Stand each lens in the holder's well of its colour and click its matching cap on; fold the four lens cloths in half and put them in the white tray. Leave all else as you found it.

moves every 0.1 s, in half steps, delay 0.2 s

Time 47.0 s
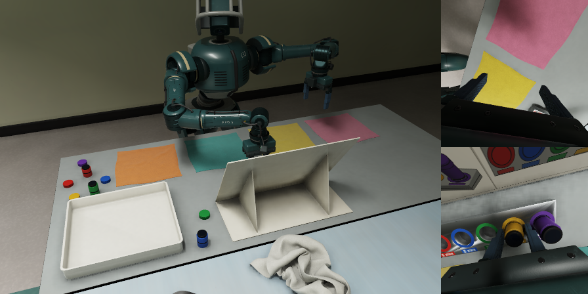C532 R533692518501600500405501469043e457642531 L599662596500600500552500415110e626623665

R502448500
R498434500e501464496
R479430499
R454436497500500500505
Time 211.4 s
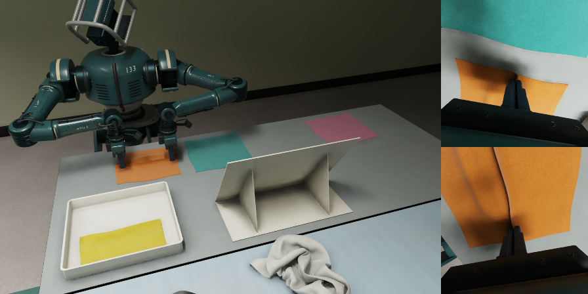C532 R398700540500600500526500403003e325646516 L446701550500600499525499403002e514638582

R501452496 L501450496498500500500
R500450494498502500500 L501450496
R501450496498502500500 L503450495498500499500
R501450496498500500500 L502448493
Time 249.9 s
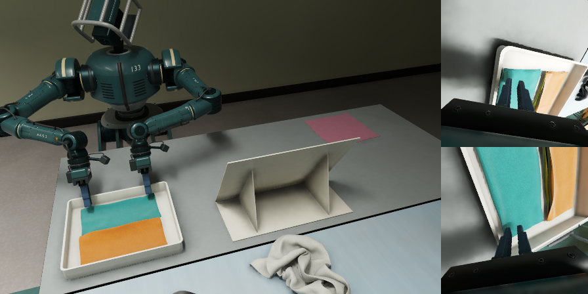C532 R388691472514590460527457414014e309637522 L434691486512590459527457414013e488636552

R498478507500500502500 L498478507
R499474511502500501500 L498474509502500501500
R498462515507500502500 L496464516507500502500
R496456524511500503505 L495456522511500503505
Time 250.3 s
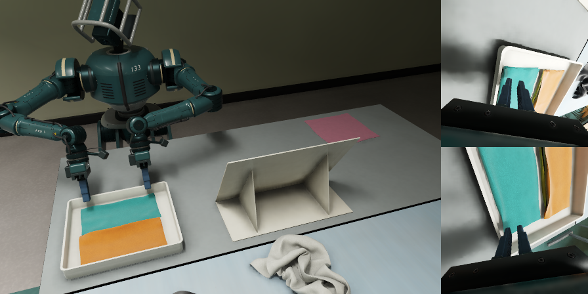C532 R387686474513591460528458414014e308635522 L433686488512590459527457414013e489634553

R502458541516500504500 L502460539516500504500
R511472559518500506504 L510472557517500504506
R522490577518500506500e515484492 L522490577518500506500
R528504592518502506504 L529504588518502506504e550496535
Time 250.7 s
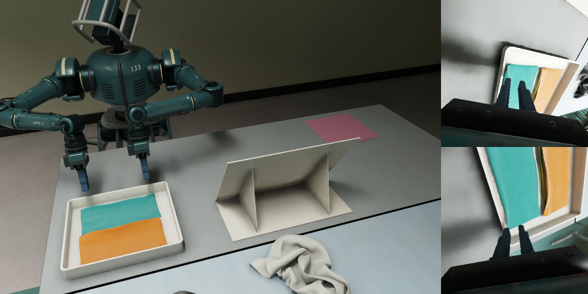C532 R387678481511594468528466410020e309631522 L433678494510594467528466410019e491630554

R531512599520504505500 L535514596520502505500
R531512597520502505504 L532514595520502505504
R531514599520502505500 L533514597520502505500
R531512595518502506503 L530512593520502505503
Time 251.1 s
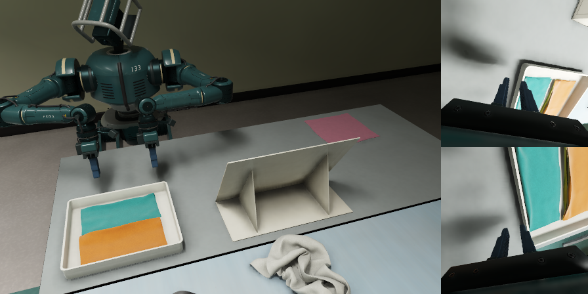C532 R392678500506598481528480406027e314630520 L439679513505598480528479406027e502630563

R529510590517502504500 L529512588519502503500
R524510578516502504500 L526512576517502504500
R520508561513500503500 L520508561513500503500
R516506547511500503503 L516506547511500501503
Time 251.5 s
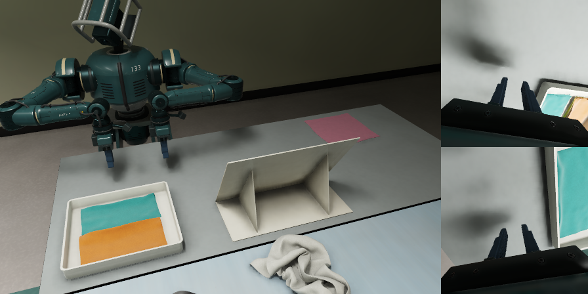C532 R398681520503600493528492404031e322632518 L445681532502600492527492404030e511632572

R510502532 L510504531507500502500
R505502519504500501500 L507504519504500501500
R502502510
hold
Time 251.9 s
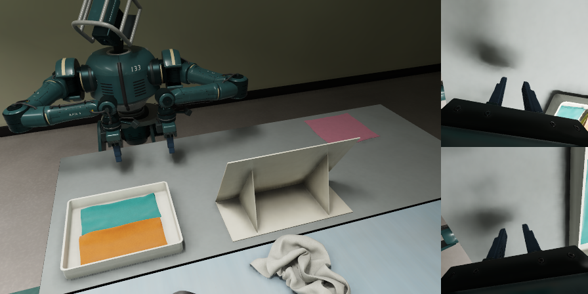C532 R401682529500600499527499404034e326633517 L448682540500600498527498404033e514633577

L500500500
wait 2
B500501500
B500503500
B500504500
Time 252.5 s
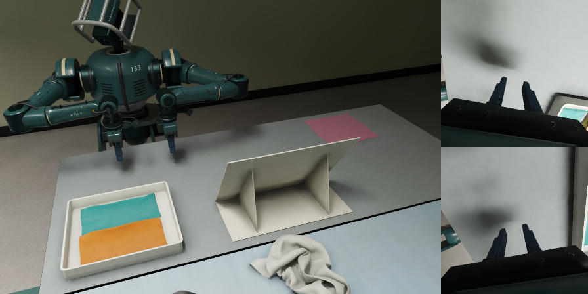C532 R401682529500600500528500404034e326634517 L448683541500600499527499404033e514633577

B499506500
B499507500
B499509500
B499511501
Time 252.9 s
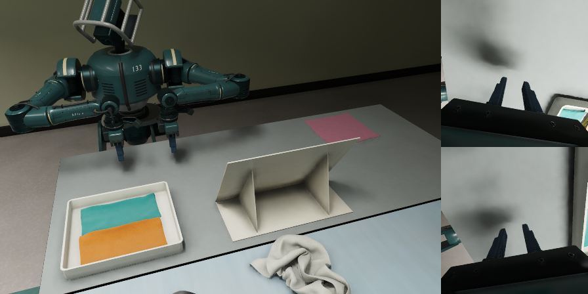C532 R403682530500600500528500404034e328634518 L450683542500600499527499404033e516633578

B499513501
B499514500
B498515500
B498517500
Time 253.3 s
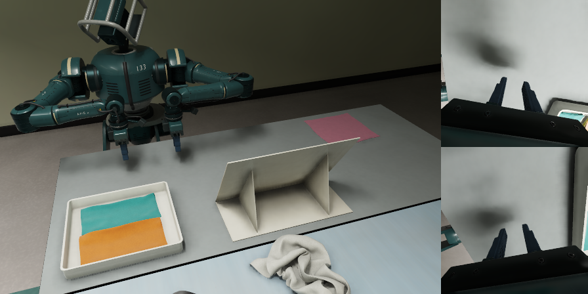C532 R408682532500600500528500404034e333634520 L455683543500600499527499404033e521633580

B498519501
B498521500
B498522500
B498524500
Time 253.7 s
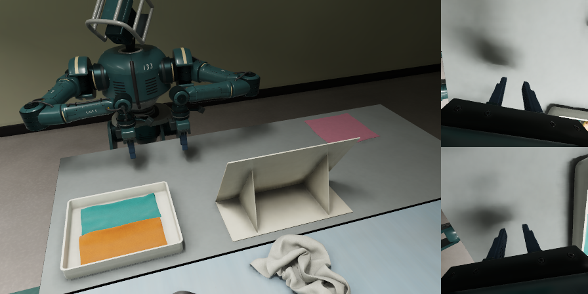C532 R415682534500600500528500404034e341634522 L462683546500600499527499404033e529633582

B498525501
B497526501
B497527501
B497529501
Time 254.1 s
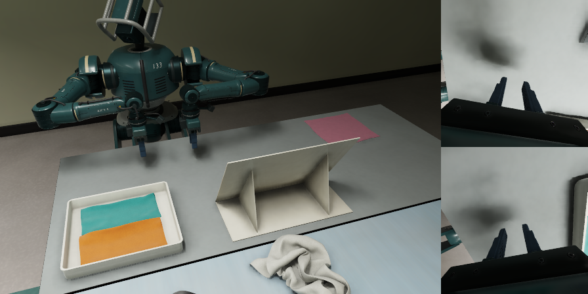C532 R424682537500600500528500404034e351633525 L472683549500600499527499404033e539633586

B497530501
B497531500
B497532500
B497533501
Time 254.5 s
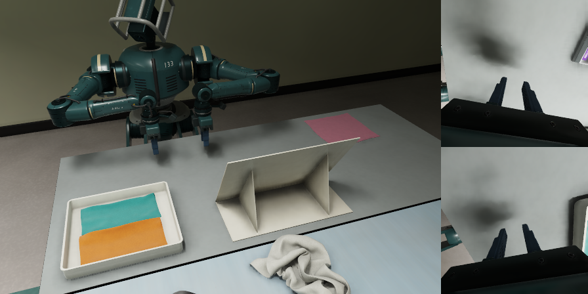C532 R436682541500600500528500404034e363634529 L484683553500600499527499404033e551633590

B497534501
B497535501
B497536501
B496537501
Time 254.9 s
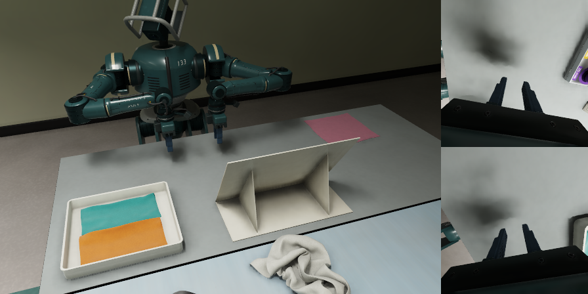C532 R450682546500600500528500404034e377633534 L497683558500600499528499404033e565633595

B496538501
B496538501
B496540501
B496541500
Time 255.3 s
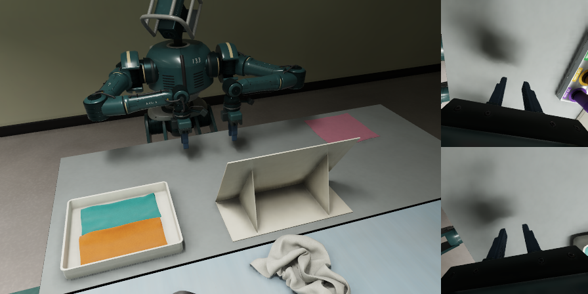C532 R465682551500600500529500404034e392633538 L513683563500600499528499404033e580633600

B496540501
B496540501
B496541501
B496542501
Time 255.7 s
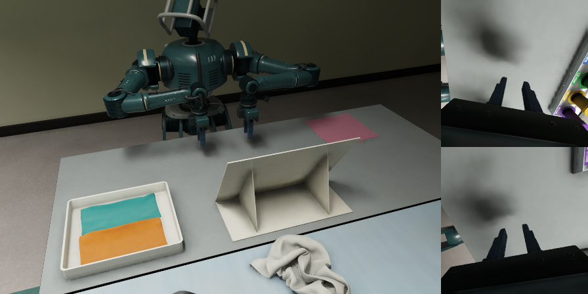C532 R482682556500600500529500404034e409633544 L529683569500600499528499404033e597633606

B496542501
B496542501
B496542501
B496543501
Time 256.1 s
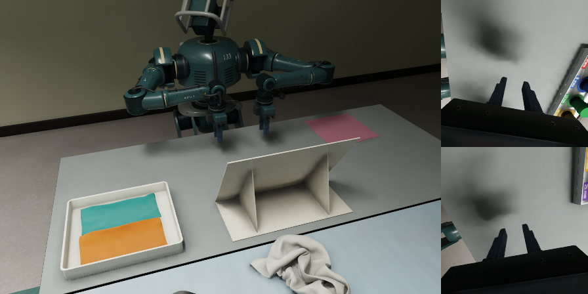C532 R499682562500600500529500404034e426633550 L546683575500600499528499404033e613633612

B496542501
B496542501
B496542501
B496542501
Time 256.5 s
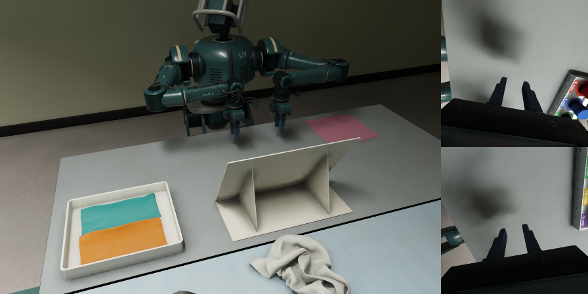C532 R516682568500600500529500404034e443633555 L563683581500600499529499404033e631633619

B496541501
B496541501
B496541500
B496541500
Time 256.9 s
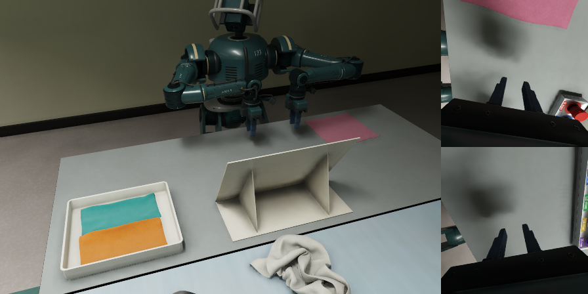C532 R533682574500600500530500405034e461633561 L580683587500600499529499404033e648633625

B496539501
B496539501
B497539501
B497538501
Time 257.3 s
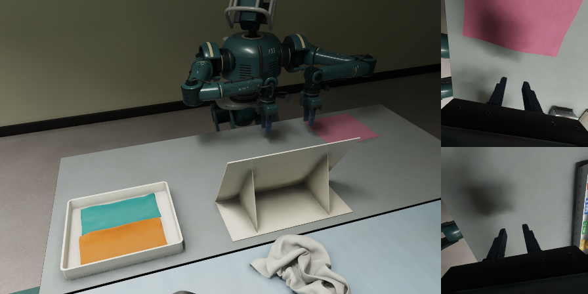C532 R550682580500600500530500405034e477633567 L597683593500600499529499404033e664633631

B497536501
B496536501
B496535501
B496535501
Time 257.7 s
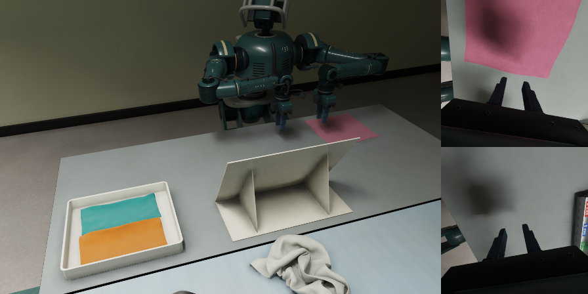C532 R565682585500600500530500405034e492633571 L612683598500600499529499404033e679633636

B497533501
B497532500
B497530500
B497529501
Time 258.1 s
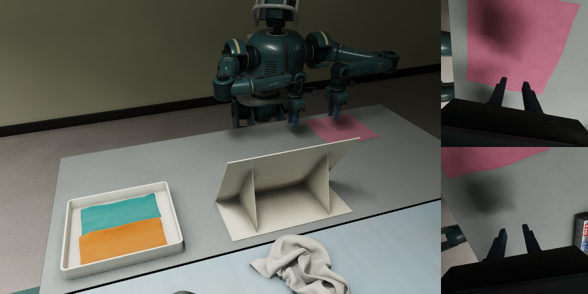C532 R579682590500600500530500405034e506633576 L626683603500600499530499404033e692633641

B498528501
B498527501
B498526500
B497525500
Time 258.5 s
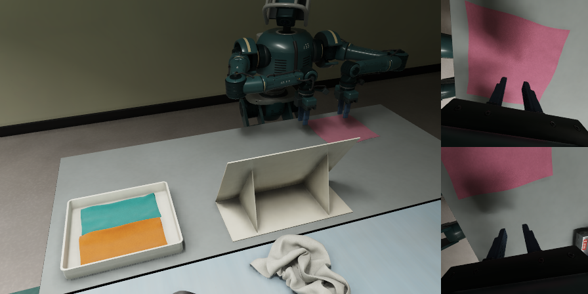C532 R591682594500600500531500405034e517633580 L638683607500600499530499405033e704633646

B497523500
B498521501
B498520501
B498518501
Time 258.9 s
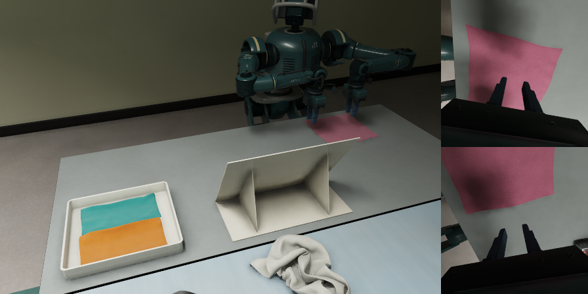C532 R600682598500600500531500405034e527633584 L647683611500600499530499405033e713633649

B498516500
B499515500
B499514500
B499512500
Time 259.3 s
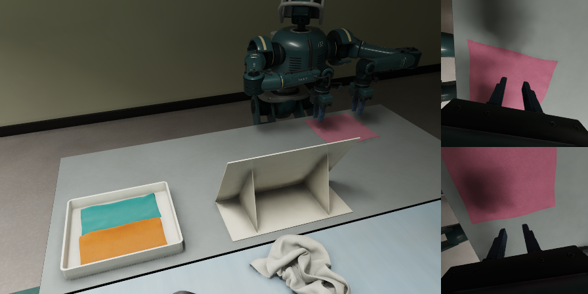C532 R607682600500600500531500405034e533633586 L654683614500600499530499405033e720633652

B499510500
B499509500
B499507501
B500505501
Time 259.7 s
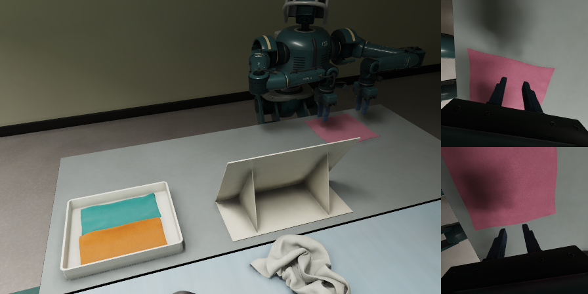C532 R612682602500600500531500405034e538633587 L659683615500600499530499405033e724633653

B500503500
hold
hold
hold
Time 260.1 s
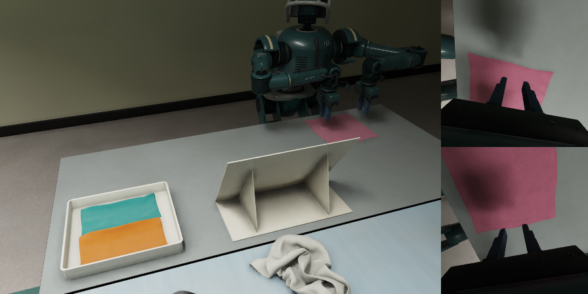C532 R614682602500600500531500405034e539633588 L661683616500600499530499405033e726633654

hold
R500502500 L500502500
R500512502 L500512502
R499524502 L499524504
R499538504 L498538507
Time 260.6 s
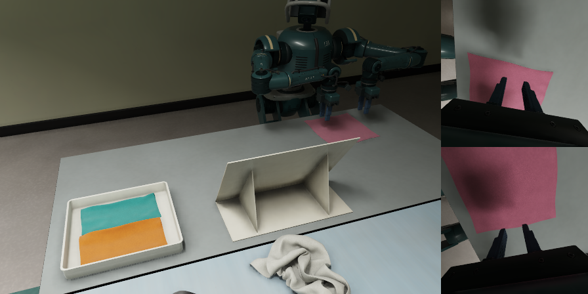C532 R614682602500600500531500405034e539634588 L661683616500600499530499405033e726633654

R499548504500498500500 L498548507500498500500
R497552505 L498552507
R499548504 L500546506
R499538504 L499536504500500502500
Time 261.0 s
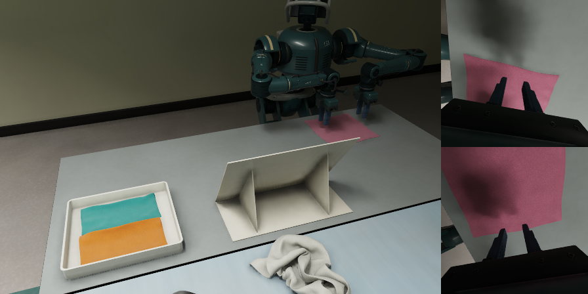C532 R614691603500600500532500405034e539639588 L661692617501600499531499405033e726638655

R500526502 L499526504
R500518500 L499518502
R500514500 L500514500
R500514500 L500514500
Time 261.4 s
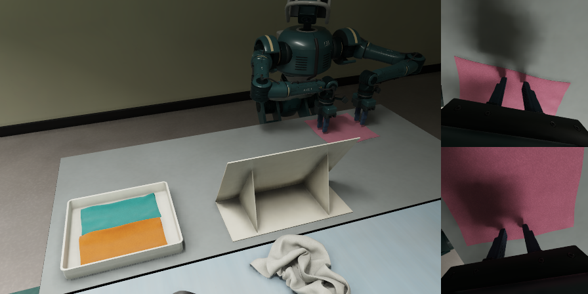C532 R614698604500600500532500405034e539642589 L660699618500600500531500405033e726641656

R500512500 L500512500
R500508500 L500508500
hold
hold
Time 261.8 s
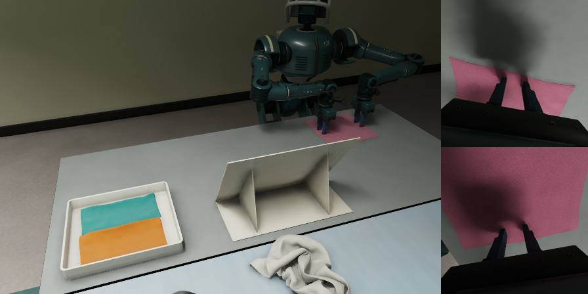C532 R614700604501600500532500405034e539643589 L660701618500600499531500405033e726642656

R500506500500500500495 L500504498500500500495
hold
hold
L500504500
R500506500500500500494 L500504500500500500495
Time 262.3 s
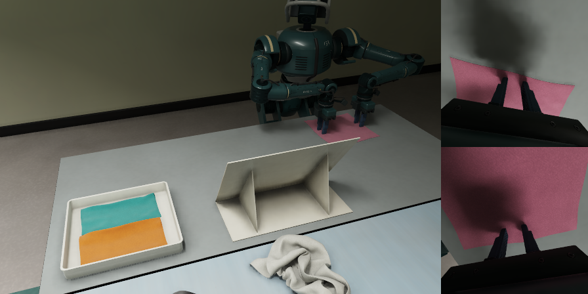C532 R614700604501600499532499405030e539643589 L660701618500600499531499405029e725642656

hold
hold
hold
R500506500502500500494 L500504500500500500494
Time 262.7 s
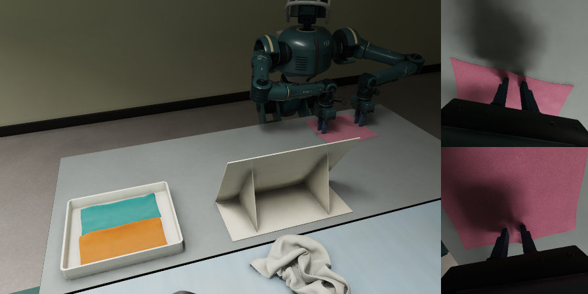C532 R614700604501600499532499405025e539643589 L660701618500600499531499405025e725642656

hold
hold
hold
R498506500500500500495 L500504500500500500495
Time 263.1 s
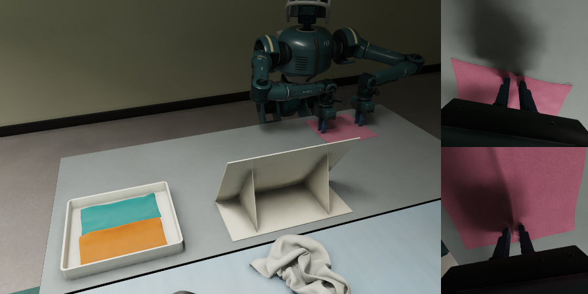C532 R614700604501600500532500405019e539644589 L660701618500600499531499405020e725642656

hold
hold
hold
R500506500500500502495 L502504500500500502494
hold
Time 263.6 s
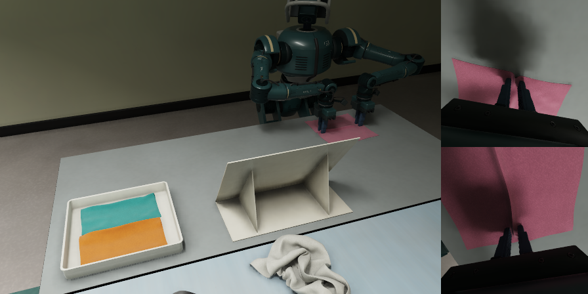C532 R614700604501600499532499405015e539644589 L660701618500600499531499405015e725642656

hold
hold
R500504498500500500497 L502504500502500500497
R500504498500500500497 L502506500502500500505
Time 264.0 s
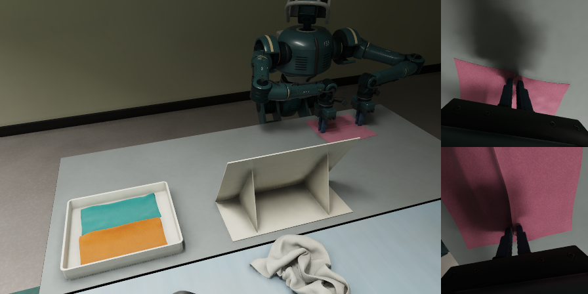C532 R614700604500600499532499405011e539643589 L660701618499600499531499405010e726642656

R498504500500500500497
hold
L500506500500500500495
hold
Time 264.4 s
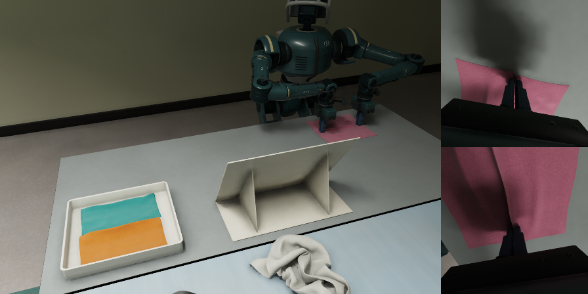C532 R614700604501600499532499405003e539643589 L660701618499600500531500405005e725642656

hold
hold
hold
hold
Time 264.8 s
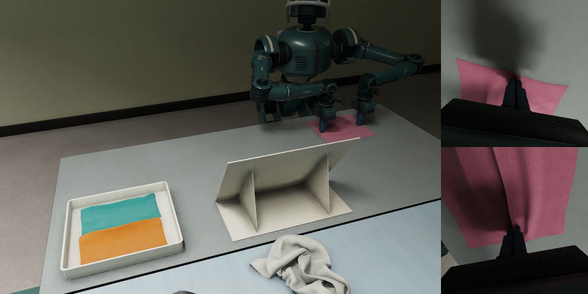C532 R614700604501600499532499405003e539643589 L660701618500600499531499405002e725642656

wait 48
R498492499 L500492502500500500500
R498476499500500500500 L500478502
R500462498 L502462500498500499500
R498454500498500500500 L502452500
R498450500496500499500 L500448500498500499500
R498450500 L500450502
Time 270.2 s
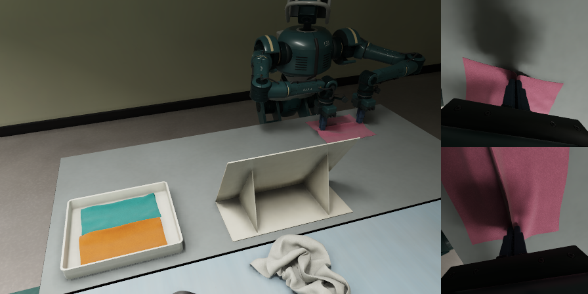C532 R614695604501600499532499405003e539640589 L660695618500600498531498405002e726639656

R500450498e499464496 L502450500498500499500
R500450498498500500500e503466497 L502452500e499470496
R500450500 L500452500498500499500
R498452500498500500500 L500450500
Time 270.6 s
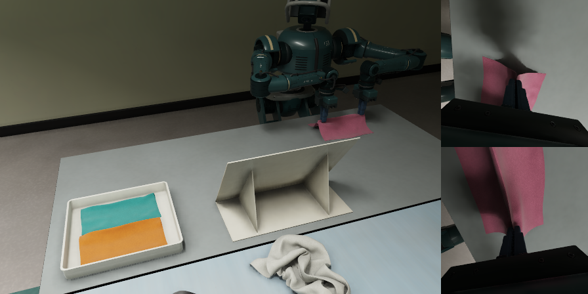C532 R613684604502600497532497405003e539633588 L660684618500600496531497405002e726633655

R499452496498500500500 L501450498498500499500
R500452494496500499500 L502450493497500497500
R503456489491500498500 L504456491493500496500
R503460487487500497500 L505460486486500495500
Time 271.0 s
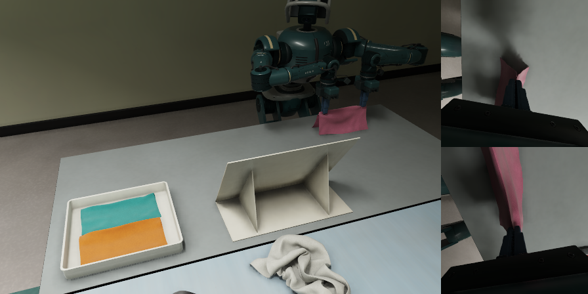C532 R613673604502600495532495405003e539628588 L660674618501600494531494405002e726628655

R504460483484500496500 L506462484484500496500
R503462481482500494500 L506462482484500494500
R505464480483500496500 L508462482484500494500
R506466482484500496500 L506464482484500494500
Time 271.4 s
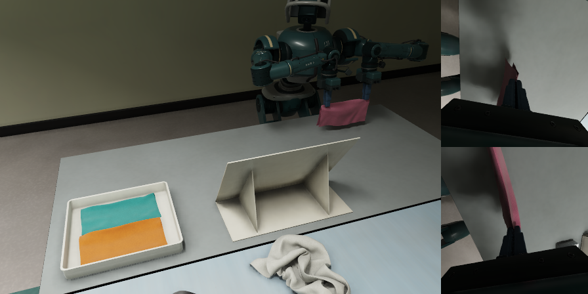C532 R614665601505599486532485406003e539623588 L661665615504599485531485406002e726624654

R504472484489500497500 L507472486489500497500
R501480489493500498500 L504482491493500498500
R500490494496500499500 L503492495
L501498498
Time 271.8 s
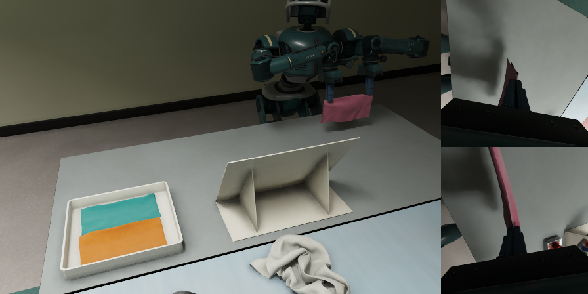C532 R615658597508597476531475408003e539619588 L662658612507597476530475408002e725621654

hold
hold
hold
hold
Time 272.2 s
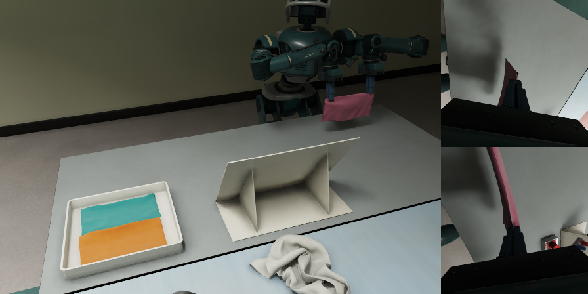C532 R615657597509596475531473409003e539619588 L662657611507597475530474408002e725621654

hold
hold
hold
hold
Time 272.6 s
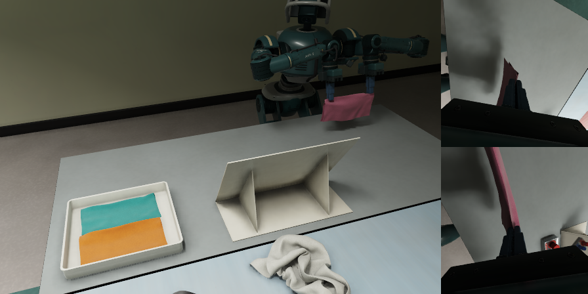C532 R615657597509596475531473409003e539619588 L662658611507597475530474408002e725621654

hold
hold
B500498500
B500496500
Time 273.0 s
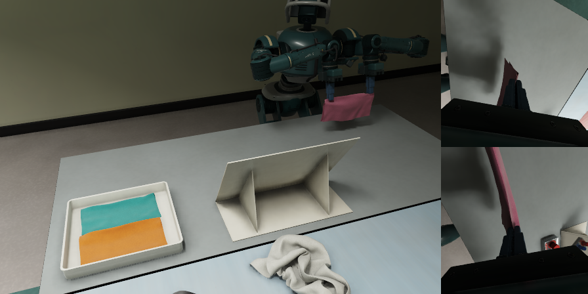C532 R615657597509596475531473409003e539619588 L662658611507597475530474408002e725621654

B501494500
B501493500
B501491499
B501489499
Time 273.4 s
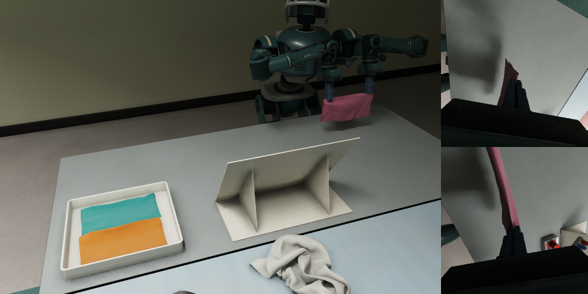C532 R614657596509596475531473409003e537619588 L661658610507597475530474408002e723621654

B501488500
B501487500
B501485499
B501482499
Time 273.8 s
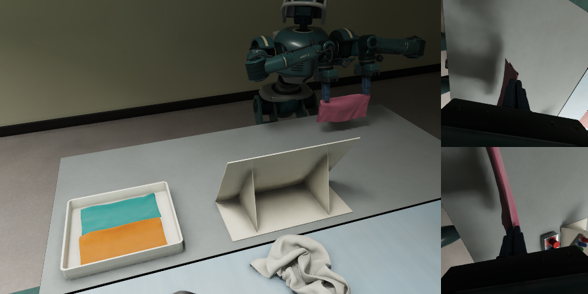C532 R609658595509596475531473409003e532619586 L656658609507597475530474408002e719621652

B502481499
B502480500
B502479499
B502477499
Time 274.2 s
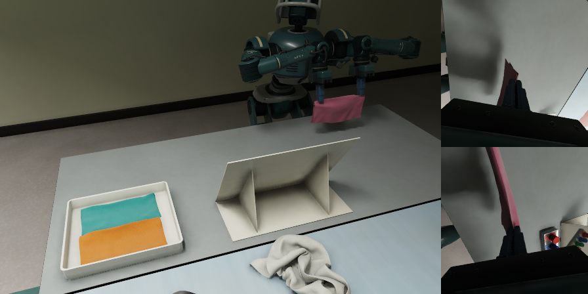C532 R602657592509596475531473409003e525619584 L649658606507597475530474408002e711621649

B502475499
B502474499
B503473499
B503472499
